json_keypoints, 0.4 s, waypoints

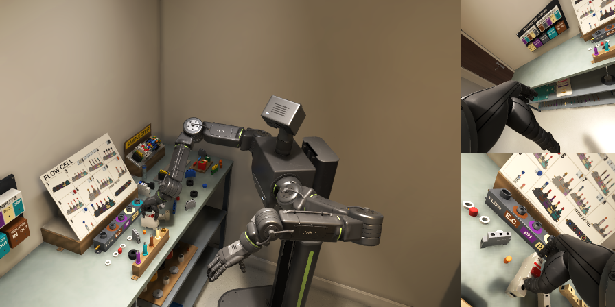R 563 -150 69, 0 0 -100, 87 -49 0, 25, tips 12 13 105, 12 65 105, 5 36 59, -8 34 53, -18 33 48. L 363 467 350, 0 0 -100, -100 0 0, 81, tips 13 10 103, 18 -89 104, 3 -90 105, -11 -90 102, -24 -88 86. Base. Camera 589 1232 1193, -22 -84 -49, -97 21 8
{"right": {"points": [562.9, -149.5, 188.8, 543.0, -138.4, 68.8, 582.4, -160.9, 68.8], "thumb": [12.4, 12.5, 104.6], "index": [12.5, 64.6, 105.4], "middle": [5.4, 36.4, 58.9], "ring": [-8.4, 33.9, 52.7], "little": [-17.5, 33.0, 47.9]}, "left": {"points": [363.0, 466.7, 470.1, 312.4, 466.5, 350.2, 413.0, 466.5, 349.9], "thumb": [12.6, 10.3, 103.3], "index": [17.8, -89.0, 104.3], "middle": [3.3, -89.5, 105.3], "ring": [-10.6, -90.1, 102.1], "little": [-23.7, -87.9, 85.8]}, "base": [0.0, 0.0, 0.000]}

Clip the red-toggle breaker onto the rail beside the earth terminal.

{"right": {"points": [558.4, -168.0, 273.2, 544.8, -160.5, 153.2, 571.7, -175.8, 153.2], "thumb": [13.6, 32.2, 100.5], "index": [14.5, 46.0, 101.6], "middle": [5.4, 36.5, 54.7], "ring": [-8.4, 33.8, 50.7], "little": [-17.4, 33.0, 45.3]}, "left": {"points": [362.7, 466.9, 470.0, 312.2, 466.8, 350.1, 412.8, 466.8, 349.9]}, "base": [0.2, 0.2, 0.001]}
